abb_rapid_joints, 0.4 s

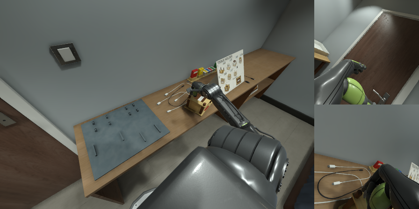R joints -25 46 39 108 29 -54 34, 383 -612 142, 31 -14 -94, 72 -62 33, 0, tips 21 44 80, 17 46 124, 6 43 75, -10 40 67, -22 38 60. L joints -48 11 74 143 108 -25 32, 254 436 388, 90 -44 0, -42 -85 -33, 96, tips 15 12 123, 21 -106 124, 4 -106 125, -13 -107 122, -28 -104 102. Torso joints 422. Base. Head -40 45. Camera 81 -53 633, 54 -45 -71, -64 -77 0
T_ROB_R: MoveAbsJ [-25.4,45.9,39.5,107.9,29.1,-54.1,34.4], vmax, fine, tool0;
T_ROB_R: g_MoveTo 0.0;
T_ROB_R: Set_thumb [20.9,44.1,80.5];
T_ROB_R: Set_index [17.5,46.2,124.0];
T_ROB_R: Set_middle [5.8,43.1,74.5];
T_ROB_R: Set_ring [-10.4,40.1,66.5];
T_ROB_R: Set_little [-22.5,38.2,59.5];
T_ROB_L: MoveAbsJ [-47.6,11.1,74.1,142.8,107.8,-25.0,31.7], vmax, fine, tool0;
T_ROB_L: g_MoveTo 96.0;
T_ROB_L: Set_thumb [15.0,12.0,123.1];
T_ROB_L: Set_index [21.1,-105.6,124.2];
T_ROB_L: Set_middle [4.0,-106.2,125.3];
T_ROB_L: Set_ring [-12.6,-106.9,121.5];
T_ROB_L: Set_little [-28.2,-104.4,102.2];
Set_torso [421.7];
Set_base [0.0,0.0,0.0];
Set_head [-40.0,45.4];

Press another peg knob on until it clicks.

T_ROB_R: MoveAbsJ [-24.9,45.9,38.8,107.6,28.7,-53.8,34.6], vmax, fine, tool0;
T_ROB_R: Set_thumb [21.3,44.1,80.3];
T_ROB_R: Set_index [16.7,48.0,124.4];
T_ROB_R: Set_middle [5.8,42.8,74.6];
T_ROB_R: Set_ring [-10.4,39.5,67.3];
T_ROB_R: Set_little [-22.4,38.2,59.4];
T_ROB_L: MoveAbsJ [-47.6,11.2,74.1,142.8,107.7,-24.9,31.8], vmax, fine, tool0;
